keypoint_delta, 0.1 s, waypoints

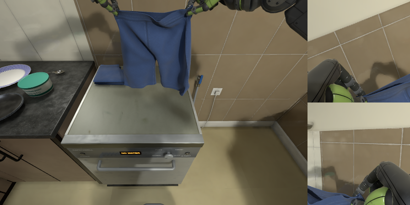R 112 107 506, -74 62 28, -8 -49 87, 0, tips 14 38 123, 17 52 124, 7 45 63, -10 43 56, -22 42 51. L -119 105 504, 38 80 47, -7 53 -85, 0, tips 15 -38 125, 17 -50 125, 6 -45 63, -10 -43 56, -22 -42 51. Base. Head 0 46. Camera 528, 0 72 69, 100 0 0

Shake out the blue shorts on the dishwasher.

R499501508503502501503502502t506536481i507468480m500500500r500500500l500500500 L501501509499502499499502500t506459477i509537476m500500500r500500500l501501501 B500500500 E500501
